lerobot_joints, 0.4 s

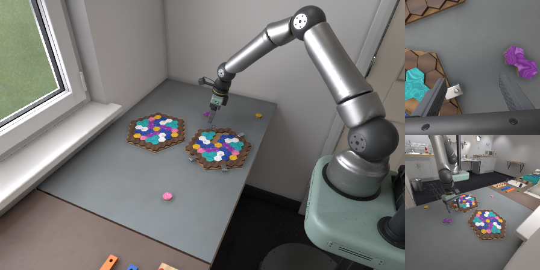R joints 43 52 22 90 -13 31 -33, 596 -261 52, 23 7 -97, 23 -97 -1, 72. Torso joints 530. Base. Camera 241 709 748, 30 -73 -62, -92 -40 3
{"j1.pos": 43.3, "j2.pos": 51.6, "j3.pos": 21.5, "j4.pos": 90.1, "j5.pos": -13.1, "j6.pos": 31.5, "j7.pos": -33.4, "grip.pos": 66, "t1.pos": 529.7, "forward.pos": 0.0, "left.pos": 0.0, "turn_left.pos": 0.0}

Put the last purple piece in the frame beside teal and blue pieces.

{"j1.pos": 31.1, "j2.pos": 60.2, "j3.pos": 4.6, "j4.pos": 66.7, "j5.pos": -5.0, "j6.pos": 50.8, "j7.pos": 0.4, "grip.pos": 66, "t1.pos": 529.7, "forward.pos": -0.2, "left.pos": 0.0, "turn_left.pos": 0.0}
